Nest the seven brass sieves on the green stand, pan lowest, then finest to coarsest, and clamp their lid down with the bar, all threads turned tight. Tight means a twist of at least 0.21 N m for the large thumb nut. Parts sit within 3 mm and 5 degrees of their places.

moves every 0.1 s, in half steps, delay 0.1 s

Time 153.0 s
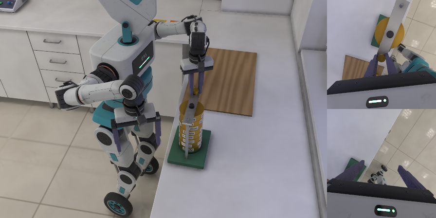C543 R472728452500600500402500479128e411694481 L528744543500600500403500475028e530701613

hold
L498500502500500500510
L498500500500498500507
hold
hold
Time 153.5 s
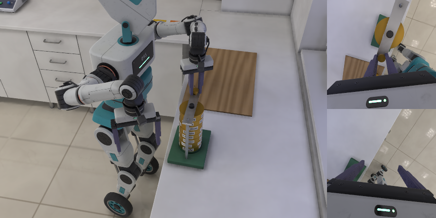C543 R472728452500600500402500479128e411694481 L528744543500600500403500475028e530701613

hold
hold
L500500500500492500500
L500500502500450500500e500490506
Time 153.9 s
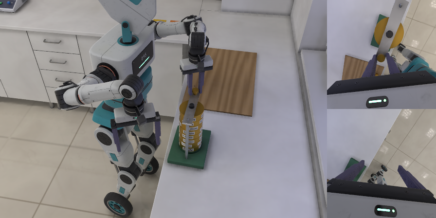C543 R472728452500600500402500479128e411694481 L528744543500600500404500474035e530701613

L500500500500406500500
L500500500500388500500
L500502500500386500500e496488506
L502500500500384500500
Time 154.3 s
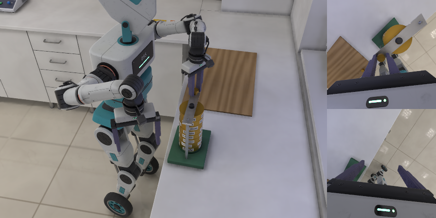C543 R472729452500600500402500479128e411694481 L528744543500600500443500418035e529699615

L500498500500384500500
L500500500500384500500e494484504
L500500500500384500500
L500500500500384500500
